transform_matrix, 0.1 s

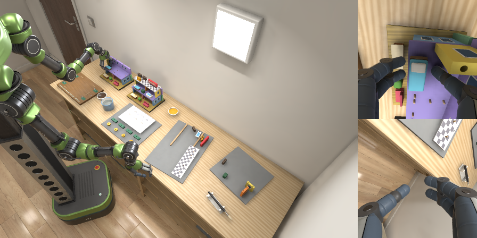R 553 -448 967, 51 -23 -83, 81 -20 55, 24, tips 0 -21 145, 12 20 147, -12 20 147. L 462 665 941, 3 -4 -100, 87 49 1, 42, tips 0 32 146, 12 -27 146, -12 -27 146. Base. Camera 518 -1119 2233, 21 61 -76, 95 -31 1
right matrix: 0.294 0.808 0.511 0.553 0.952 -0.200 -0.232 -0.448 -0.085 0.555 -0.828 0.967; gripper: 0.024; thumb: 0.000 -0.021 0.145; index: 0.012 0.020 0.147; middle: -0.012 0.020 0.147
left matrix: -0.491 0.871 0.033 0.462 0.870 0.492 -0.039 0.665 -0.051 0.009 -0.999 0.941; gripper: 0.042; thumb: 0.000 0.032 0.146; index: 0.012 -0.027 0.146; middle: -0.012 -0.027 0.146
base: 0.000 0.000 0.000

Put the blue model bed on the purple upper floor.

right gripper: 0.023; thumb: 0.000 -0.021 0.146
left matrix: -0.491 0.871 0.031 0.462 0.870 0.492 -0.041 0.665 -0.051 0.007 -0.999 0.946; gripper: 0.043; thumb: 0.000 0.033 0.146; middle: -0.012 -0.026 0.146
